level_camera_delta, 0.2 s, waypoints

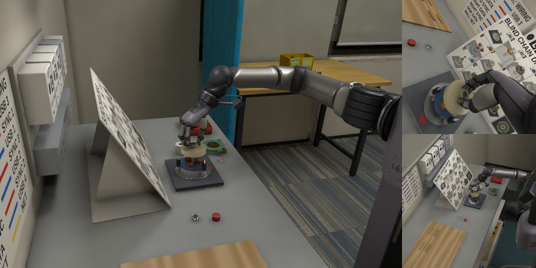R -5 441 853, 1 100 -3, -84 -1 -54, 17, tips 13 24 104, 20 53 105, 5 53 105, -8 36 47. Base. Camera 546, 2 43 90, 100 -4 0

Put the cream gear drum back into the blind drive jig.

R500522500500500500485t501513496i499493498m500494498r500500500 B500500500
